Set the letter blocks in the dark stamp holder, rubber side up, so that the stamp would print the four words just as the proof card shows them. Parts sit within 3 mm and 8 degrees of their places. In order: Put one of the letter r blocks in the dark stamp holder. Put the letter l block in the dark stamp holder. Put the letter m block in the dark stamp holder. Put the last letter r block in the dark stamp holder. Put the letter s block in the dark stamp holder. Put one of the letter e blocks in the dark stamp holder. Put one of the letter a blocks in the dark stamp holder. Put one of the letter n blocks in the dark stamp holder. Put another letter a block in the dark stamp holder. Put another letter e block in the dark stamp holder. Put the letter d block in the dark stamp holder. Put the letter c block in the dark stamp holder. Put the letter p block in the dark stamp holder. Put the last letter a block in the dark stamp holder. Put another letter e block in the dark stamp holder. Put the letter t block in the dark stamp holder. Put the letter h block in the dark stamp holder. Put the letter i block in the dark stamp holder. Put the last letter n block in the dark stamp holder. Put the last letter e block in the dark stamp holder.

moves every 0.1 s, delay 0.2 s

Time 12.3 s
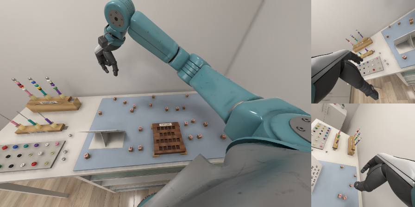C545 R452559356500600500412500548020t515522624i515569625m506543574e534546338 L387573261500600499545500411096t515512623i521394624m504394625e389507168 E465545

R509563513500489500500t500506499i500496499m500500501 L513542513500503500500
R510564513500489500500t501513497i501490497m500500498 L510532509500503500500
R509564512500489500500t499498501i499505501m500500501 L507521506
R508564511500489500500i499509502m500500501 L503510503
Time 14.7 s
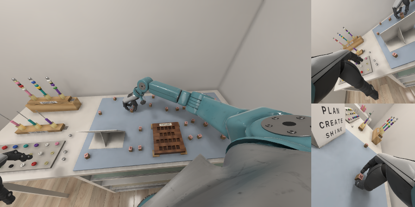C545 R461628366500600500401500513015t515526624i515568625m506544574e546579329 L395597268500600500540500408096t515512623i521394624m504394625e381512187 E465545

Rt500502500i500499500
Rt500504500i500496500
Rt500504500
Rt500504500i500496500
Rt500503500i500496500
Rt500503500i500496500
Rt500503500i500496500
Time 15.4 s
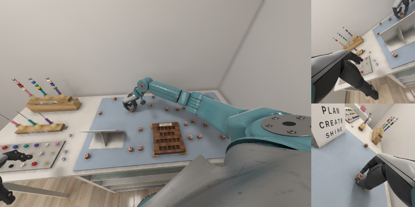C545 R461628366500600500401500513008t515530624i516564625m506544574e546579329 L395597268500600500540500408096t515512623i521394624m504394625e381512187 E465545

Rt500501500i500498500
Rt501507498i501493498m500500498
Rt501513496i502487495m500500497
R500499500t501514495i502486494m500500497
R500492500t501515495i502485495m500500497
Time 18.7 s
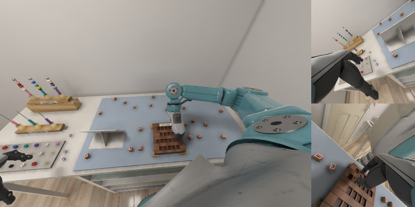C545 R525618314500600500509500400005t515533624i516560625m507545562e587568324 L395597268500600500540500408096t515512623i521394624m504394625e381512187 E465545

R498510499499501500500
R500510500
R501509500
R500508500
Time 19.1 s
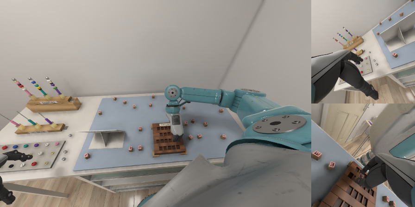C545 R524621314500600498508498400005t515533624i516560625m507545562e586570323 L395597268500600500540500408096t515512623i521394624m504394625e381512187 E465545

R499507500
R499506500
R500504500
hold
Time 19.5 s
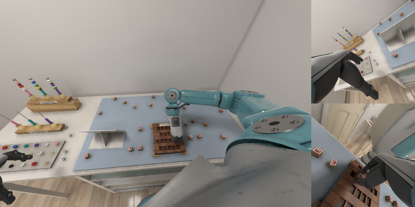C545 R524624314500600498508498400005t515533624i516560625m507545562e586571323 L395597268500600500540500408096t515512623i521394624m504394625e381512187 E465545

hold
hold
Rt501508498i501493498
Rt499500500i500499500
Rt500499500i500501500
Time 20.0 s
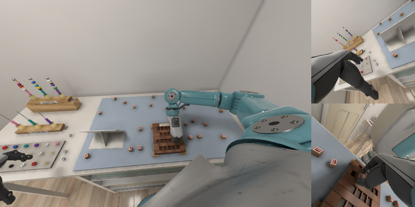C545 R524625314500600499508498400005t515533624i516560625m507545562e586571323 L395597268500600500540500408096t515512623i521394624m504394625e381512187 E465545

Rt500498500i500501500
Rt500498500i500502500
Rt500498500i500502500
Ri500502500
Ri500502500m500499504
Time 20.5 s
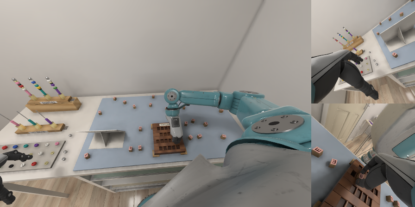C545 R524625314500600499508499400009t515530624i515563625m507545562e586571323 L395597268500600500540500408096t515512623i521394624m504394625e381512187 E465545

Ri500502500
Rm500499508
R500496500t501499500m500500505
R500488500m500500503
R500480502500503500500t500499500m500500502
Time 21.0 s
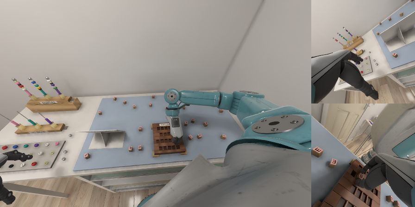C545 R524625314500600499508498400011t515529624i515566626m507544567e586571323 L395597268500600500540500408096t515512623i521394624m504394625e381512187 E465545

R499474506500508500500
R499478512500517500500m500500502
R499489517500526500500m499500502
R499498522500533500500m499500502
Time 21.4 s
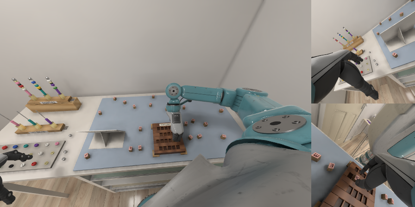C545 R524617315500600499502499400012t515528624i516566626m507544571e587568323 L395597268500600500540500408096t515512623i521394624m504394625e381512187 E465545

R499501526500537500500m500500502
R498500528500540500500e521477492
R498500528501541500500m500500501e520476491
R499500528501541500500
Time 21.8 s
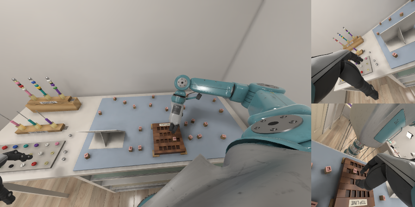C545 R524615324500600499457499410012t515528624i516566626m506543573e595562321 L395597268500600500540500408096t515512623i521394624m504394625e381512187 E465545

R499500527501540500500
R498500527501540500500
R498500528501540500500
R498500527500541501500
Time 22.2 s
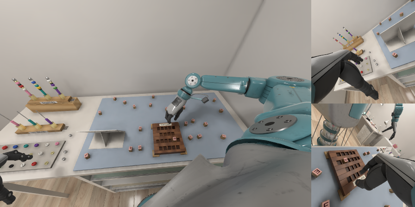C545 R523615336500600499413500451012t515528624i516566626m506543574e603552317 L395597268500600500540500408096t515512623i521394624m504394625e381512187 E465545

R498500527500541501500
R498500527500541500500
R497500527500540500500
R497500527501540500500
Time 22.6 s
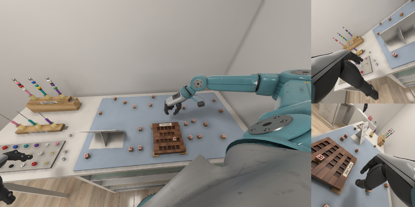C545 R522615348500600500401500511012t515528624i516566626m506543574e606546315 L395597268500600500540500408096t515512623i521394624m504394625e381512187 E465545

R497500527501541500500
R498500527501540500500
R498500525500537500500
R498502521500531499500
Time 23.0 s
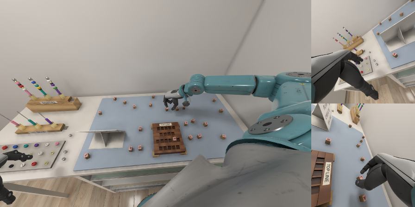C545 R521615360500600500424500565012t515528624i516566626m506543574e604550316 L395597268500600500540500408096t515512623i521394624m504394625e381512187 E465545

R499506516501523499500
R499508510501515499500
R500507505500509500500
R500505502500504500500
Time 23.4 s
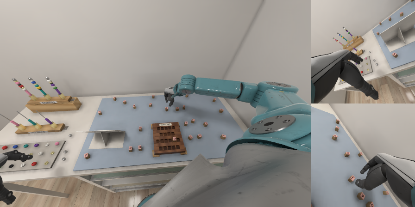C545 R520616369500600500461500592012t515528624i516566626m506543574e598560319 L395597268500600500540500408096t515512623i521394624m504394625e381512187 E465545

R500503501
hold
hold
hold
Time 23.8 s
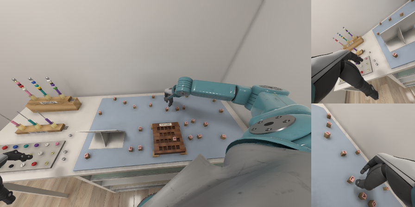C545 R520618371500600500469500595012t515528624i516566626m506543574e596563319 L395597268500600500540500408096t515512623i521394624m504394625e381512187 E465545

hold
R497508498t500497500i499503500
R495515497e495507501
R496519497i500502500e495508501
R498519499500501500500e496508500
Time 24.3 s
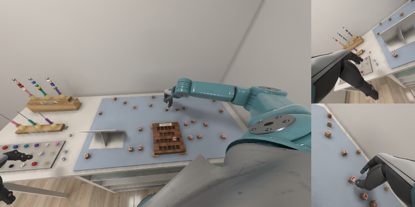C545 R519620370500600500469500595014t515526624i515567626m506543574e596564319 L395597268500600500540500408096t515512623i521394624m504394625e381512187 E465545

R499517499
R500512499
R501507499
R500502500
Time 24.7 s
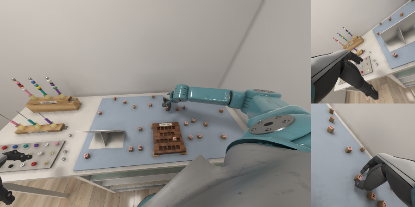C545 R518627369500600500470500595016t515525624i516568626m506543574e594567319 L395596268500600500540500408096t515512623i521394624m504394625e381512187 E465545

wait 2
Rt500502500i499497500
Rt500505500i500495500
Ri500494500
Rt500504500i500494500
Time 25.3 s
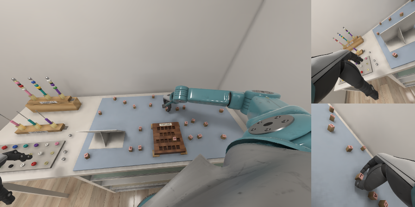C545 R519628369500600500470500595015t515525624i515568626m506543574e594568319 L395596268500600500540500408096t515512623i521394624m504394625e381512187 E465545

Rt500503500i500494500
Rt500503501i501494500
Rt500501500i500496499
Rt501508498i502491497m500500498
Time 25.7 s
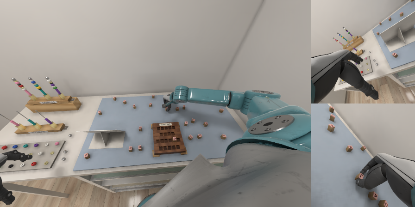C545 R519628369500600500470500595007t515530624i515561626m506543574e594568319 L395596268500600500540500408096t515512623i521394624m504394625e381512187 E465545

Rt501514495i502487495m500500497
Rt502516494i503486494m500500497
R500499500t502517494i503484494m500500497
R500492500t502517495m500500497
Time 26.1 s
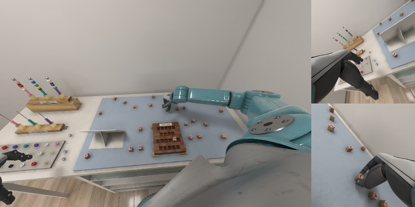C545 R519628369500600500470500595006t515530624i516558626m506544572e594568319 L395596268500600500540500408096t515512623i521394624m504394625e381512187 E465545

R500486500500499500500m500500497
R500486498500495500500i501484494m500500497
R500490494500490500500
R500493490500483500500m500500497
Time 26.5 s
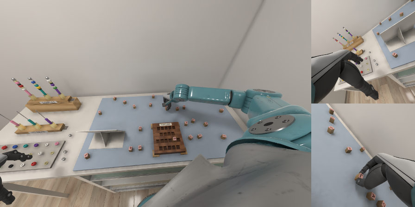C545 R519625369500600500469500595005t515531624i517558626m506544569e594566319 L395596268500600500540500408096t515512623i521394624m504394625e381512187 E465545

R500494487500476500500
R500493484500470500500m500500497
R500493482499468500500
R500493481499467500500
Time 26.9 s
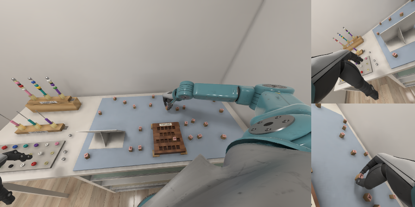C545 R518622365500600500447500585005t515531624i516558625m506544566e599560318 L395596268500600500540500408096t515512623i521394624m504394625e381512187 E465545

R500492481500466500500m500501499
R500492482500466500500
R500493482499466500500
R500495481499466500500
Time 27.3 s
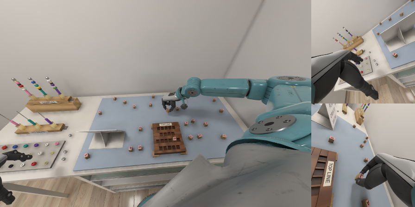C545 R518618357501600500413500549005t515531624i516558625m506544564e603552317 L395596268500600500540500408096t515512623i521394624m504394625e381512187 E465545

R500497481499466500500
R500500481499465500500
R500500481500465501500
R500500481500466501500
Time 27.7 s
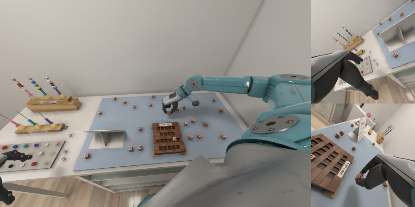C545 R519616349501600500400501501005t515531624i516558625m506545563e603552317 L395596268500600500540500408096t515512623i521394624m504394625e381512187 E465545

R499500481500466500500
R499500482500466499500
R500500482500466499500
R500500481499466500500
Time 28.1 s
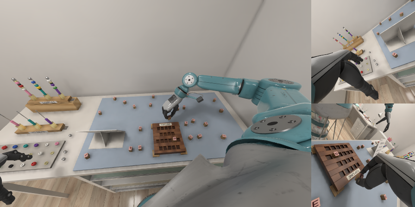C545 R518616341500600500413500451005t515531624i516558625m506545563e598558320 L395596268500600500540500408096t515512623i521394624m504394625e381512187 E465545

R500500481499466500500e480510510
R500501482500467499500
R500500482500467499500
R500500483500469500500
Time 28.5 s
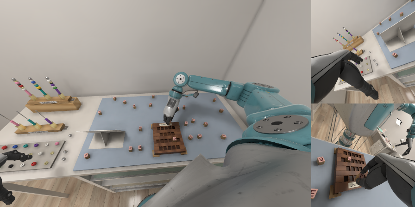C545 R518616333500600499449499414005t515531624i516558625m506545563e590563324 L395597268500600500540500408096t515512623i521394624m504394625e381512187 E465545

R500500485500473500500
R500501488500479500500
R500501491500485500500
R500503495500491499500
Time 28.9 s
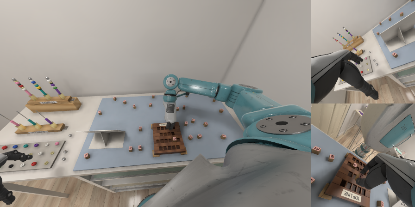C545 R519616325500600500492500400005t515531624i516558625m506545563e582567327 L395597268500600500540500408096t515512623i521394624m504394625e381512187 E465545

R500504498500495499500
R500504499t503517495i502485495
hold
hold
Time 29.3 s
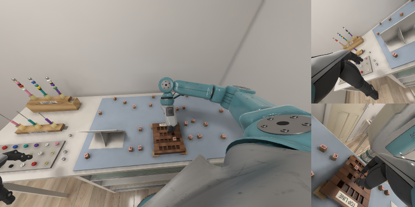C545 R519617323501600500509500400005t515531624i516558625m506545563e579569327 L395597268500600500540500408096t515512623i521394624m504394625e381512187 E465545

hold
hold
R500503499495501500500
R499505499492502501500
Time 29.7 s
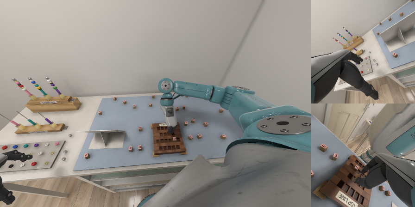C545 R519618323501600500509500400005t516532624i516559626m506545563e579569327 L395597268500600500540500408096t515512623i521394624m504394625e381512187 E465545

R499506499494502500500t501515495i503483494
R500507499
R500508500500500500500
R500507500
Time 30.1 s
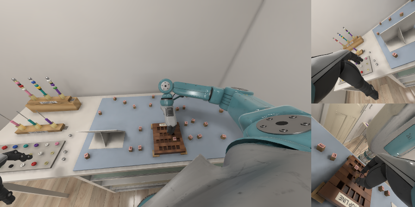C545 R518620322501600492507492401005t516532624i516559626m506545563e578571327 L395597268500600500540500408096t515512623i521394624m504394625e381512187 E465545

R500506500
R500506500
R500506500
R500506500
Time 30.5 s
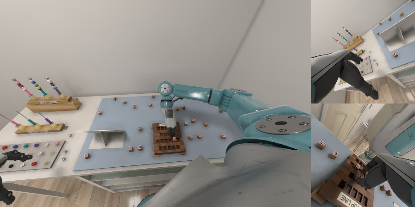C545 R518623322501600492507492401005t516532624i516559626m506545563e578572327 L395597268500600500540500408096t515512623i521394624m504394625e381512187 E465545

R500504500
hold
hold
Rt500508498i501492497
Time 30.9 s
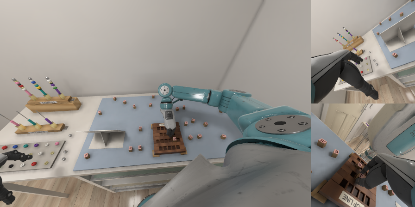C545 R518625322501600492507492401005t516532624i516559626m506545563e577573326 L395597268500600500540500408096t515512623i521394624m504394625e381512187 E465545

Rt500499500i500499500
Ri500501500
Rt500498500i500501500
Rt500498500i500502500
Rt501497500i500502500
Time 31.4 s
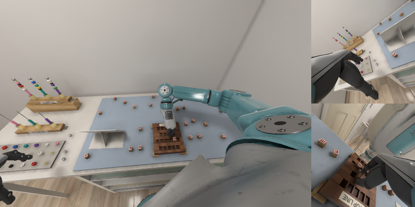C545 R518625322501600492507492401007t516530624i515560626m506545563e577573326 L395597268500600500540500408096t515512623i521394624m504394625e381512187 E465545

Rt500495500i499504499
Rt500495500
Rt500495500i500502500
Rt500495500
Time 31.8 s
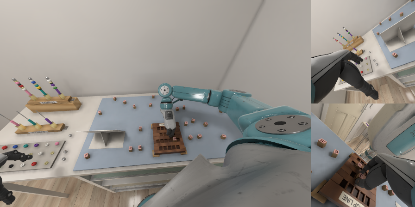C545 R518625322501600492507492401010t516529624i515563626m506545563e578573326 L395597268500600500540500408096t515512623i521394624m504394625e381512187 E465545

R500497500
R500489500t501497501
R498481503500503500500t500501501i500501500m500499503
R494474506500509500500t500504501m500498504
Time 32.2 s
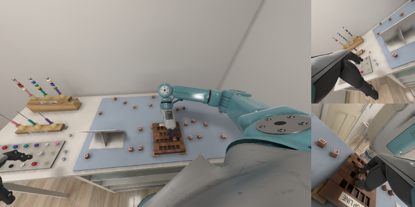C545 R518625322501600492507492401016t516524624i515565626m506545563e578573326 L395597268500600500540500408096t515512623i521394624m504394625e381512187 E465545

R488478512500517500500t499505500m500499507
R482489518501527500500m500500504
R477497524501535500500m500500503
R474500527501540500500m500500502e505496499
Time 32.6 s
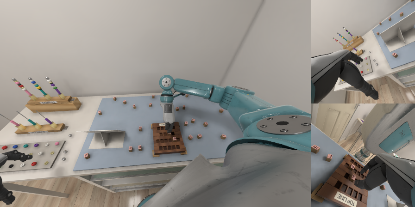C545 R516615325500600492493492401013t516526625i515566626m506543567e578570328 L395597268500600500540500408096t515512623i521394624m504394625e381512187 E465545

R472500528501543500500m500500502e506496499
R472500529501544499500m500500502e505498499
R472501529501544499500i500499499m500500502
R471500529502544500500m500500502
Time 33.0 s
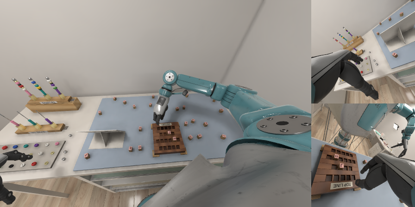C545 R504615336497600495440494421012t516528624i515567626m506543571e580568327 L395597268500600500540500408096t515512623i521394624m504394625e381512187 E465545

R471500529502544500500m500500502
R470500529501543499500m500501502
R470500529501543499500
R470500529501544499500
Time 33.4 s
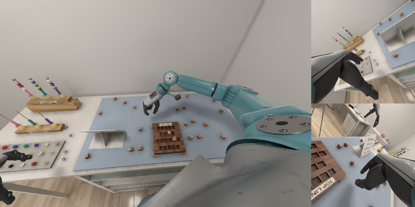C545 R492615349497600499403496474011t516528624i516566625m506543573e580569327 L395597268500600500540500408096t515512623i521394624m504394625e381512187 E465545

R470501528500544499500
R470500529501544499500
R471500528501542499500
R473500526501539499500
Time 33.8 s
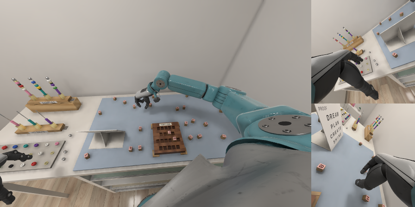C545 R479615361498600499408499538012t516528624i516566625m507544574e571572329 L395596268499600500540500408096t515512623i521394624m504394625e381512187 E465545

R478502521501532499500
R484506516501524499500
R490508510501516499500
R494507505500509500500
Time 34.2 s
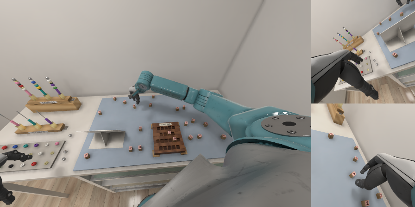C545 R468615372499600499443500582012t516528624i516566625m507544574e552576330 L395597268500600500540500408096t515512623i521394624m504394625e382512187 E465545

R497505503500505500500
R499503501
R500502500
hold
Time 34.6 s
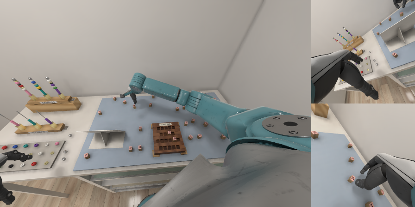C545 R465618376500600499457501590012t516528624i516566625m507544574e545578329 L395597268500600500540500408096t515512623i521394624m504394625e381512187 E465545

hold
hold
R497507499t500497500i500503500
R495515498
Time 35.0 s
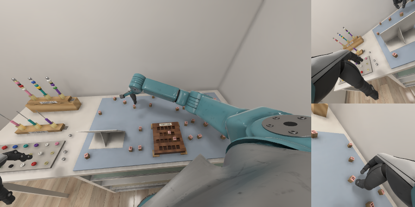C545 R465618376500600500458500591012t516528624i516566625m507544574e545578329 L395597268500600500540500408096t515512623i521394624m504394625e381512187 E465545

R496519498501500500500
R498518499
R499515499
R499511500
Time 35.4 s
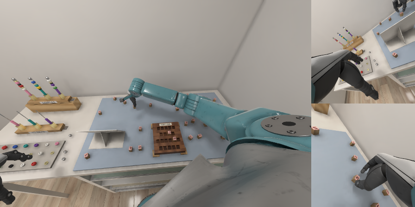C545 R464624375500600500458500591016t515525624i516568625m507544575e544580328 L395597268500600500540500408096t515512623i521394624m504394625e381512187 E465545

R500506501
hold
hold
hold
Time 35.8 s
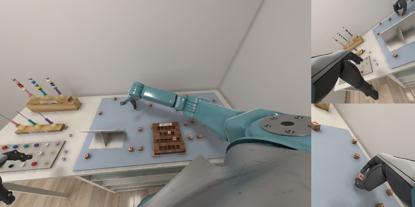C545 R464628375500600500458500591016t515525624i516569625m507544575e543582327 L395597268500600500540500408096t515512623i521394624m504394625e381512187 E465545

Rt500505500i500497500
hold
Rt500505500i500497500
Rt500504500i500497500
Rt500504500i500497500
